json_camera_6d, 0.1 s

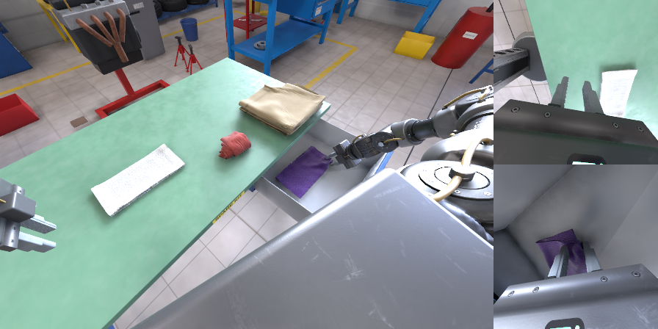R 395 -19 879, -25 24 94, 53 85 -7, 28. L -376 135 351, 0 59 81, -50 -70 51, 28. Base. Head -30 54. Camera 1364, 0 -59 -81
{"right": {"position": [0.395, -0.019, 0.879], "rotation": [0.812, -0.473, 0.342, 0.525, 0.848, -0.075], "gripper": 0.028}, "left": {"position": [-0.376, 0.135, 0.351], "rotation": [-0.867, 0.402, -0.293, -0.498, -0.701, 0.511], "gripper": 0.028}, "base": [0.000, 0.000, 0.000], "head": [-0.525, 0.942]}

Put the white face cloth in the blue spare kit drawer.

{"right": {"position": [0.397, -0.020, 0.875], "rotation": [0.812, -0.472, 0.343, 0.527, 0.846, -0.084], "gripper": 0.028}, "left": {"position": [-0.376, 0.135, 0.351], "rotation": [-0.867, 0.402, -0.293, -0.498, -0.701, 0.511], "gripper": 0.028}, "base": [0.000, 0.000, 0.000], "head": [-0.525, 0.942]}
